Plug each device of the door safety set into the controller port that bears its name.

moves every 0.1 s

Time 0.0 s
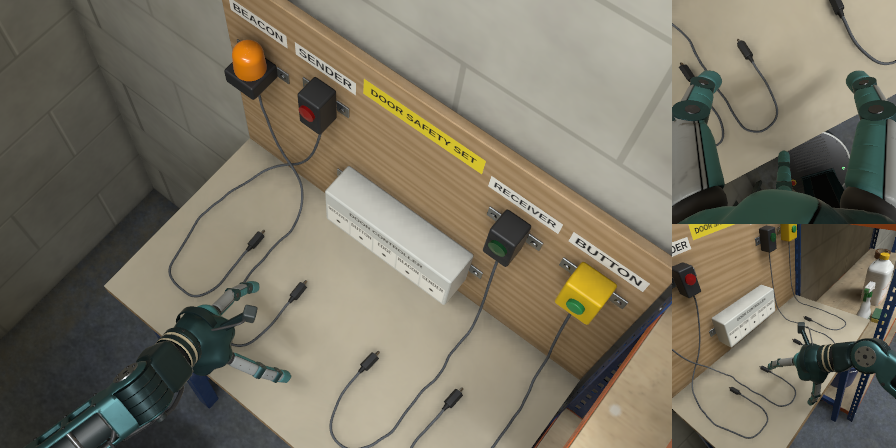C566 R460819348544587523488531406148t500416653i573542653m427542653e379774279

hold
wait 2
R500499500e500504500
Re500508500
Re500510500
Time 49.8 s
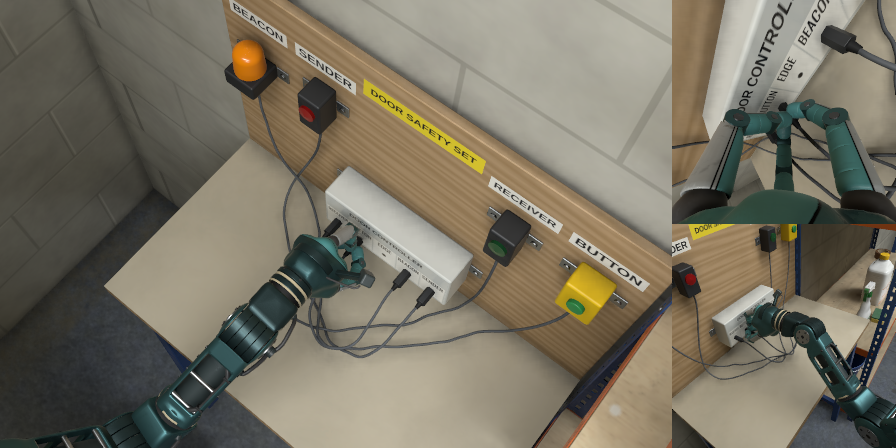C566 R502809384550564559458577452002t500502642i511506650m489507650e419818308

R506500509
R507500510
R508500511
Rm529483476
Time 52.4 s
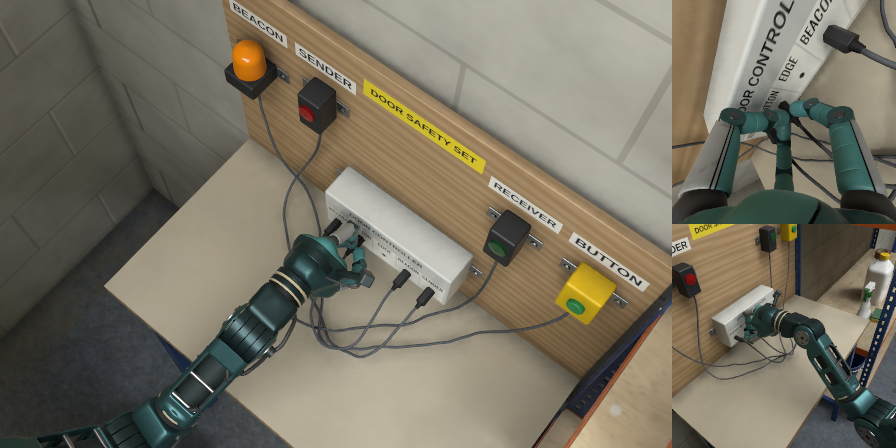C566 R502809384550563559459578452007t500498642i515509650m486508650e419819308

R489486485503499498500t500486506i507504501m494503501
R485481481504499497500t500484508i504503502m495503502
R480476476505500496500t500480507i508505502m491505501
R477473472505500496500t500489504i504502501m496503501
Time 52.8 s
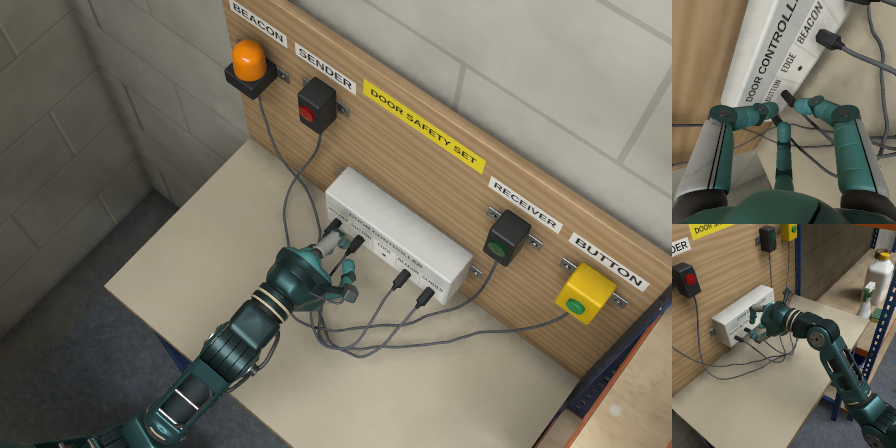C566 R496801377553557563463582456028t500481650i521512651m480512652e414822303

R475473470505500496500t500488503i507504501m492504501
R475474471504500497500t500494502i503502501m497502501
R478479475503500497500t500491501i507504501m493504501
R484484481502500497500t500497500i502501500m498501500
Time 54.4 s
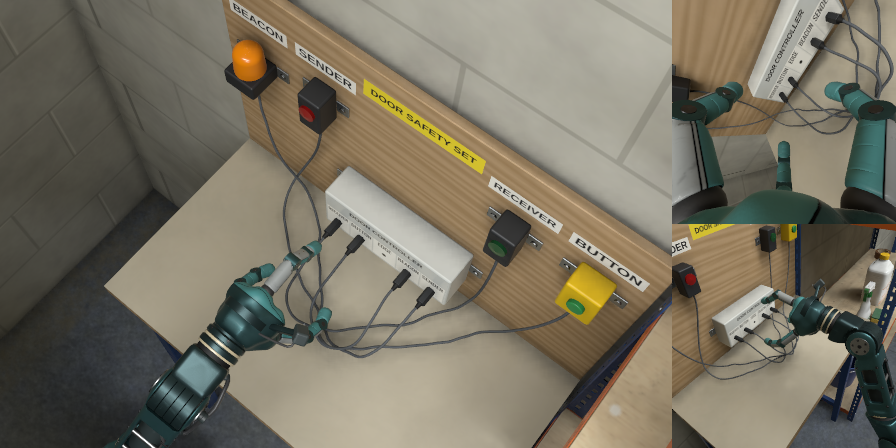C566 R483788362556549567469587463105t500439653i553530653m447531653e407825296

hold
hold
hold
hold
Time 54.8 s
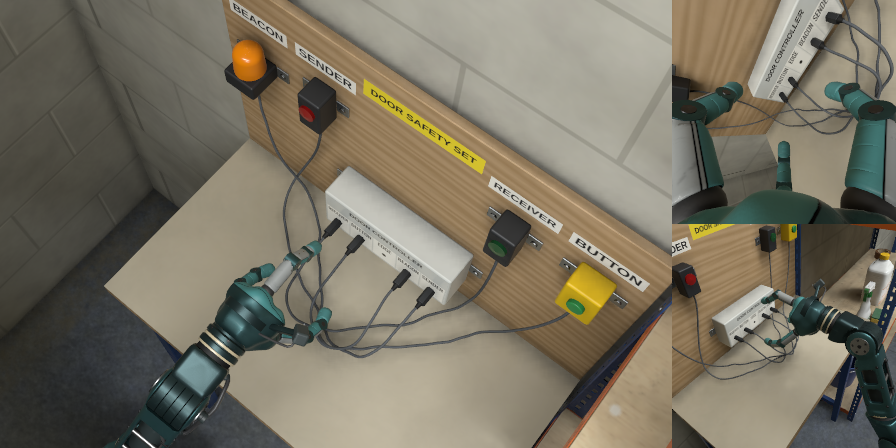C566 R483788362556549567469587463105t500439653i553530653m447531653e407825296

done
